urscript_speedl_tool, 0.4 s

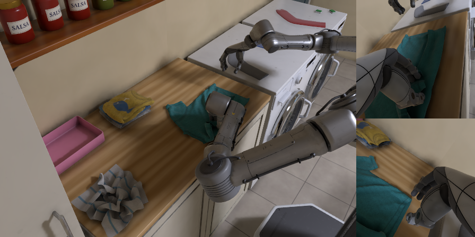R 243 787 1229, -10 98 -18, -87 0 49, 39, tips 14 23 134, 25 78 136, 6 78 135, -12 79 132. L 169 884 966, 10 99 4, 5 4 -100, 33, tips 15 -26 134, 24 -75 135, 6 -76 135, -11 -77 132. Base. Camera 915, 0 67 75, 100 0 0

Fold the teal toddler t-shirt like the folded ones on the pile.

speedl(in_tool([0.000, 0.000, 0.000, 0.00, 0.00, 0.00]), a=5) # right
rq_move(158) # right
set_thumb([0.000, 0.000, 0.000]) # right
set_index([0.000, 0.000, 0.000]) # right
set_middle([0.000, 0.000, 0.000]) # right
set_ring([0.000, 0.000, 0.000]) # right
speedl(in_tool([0.001, 0.002, 0.009, 0.00, 0.00, 0.00]), a=5) # left
rq_move(173) # left
set_thumb([0.000, 0.000, 0.000]) # left
set_index([0.000, 0.000, 0.000]) # left
set_middle([0.000, 0.000, 0.000]) # left
set_ring([0.000, 0.005, 0.000]) # left
set_base([0.000, 0.000, 0.000])
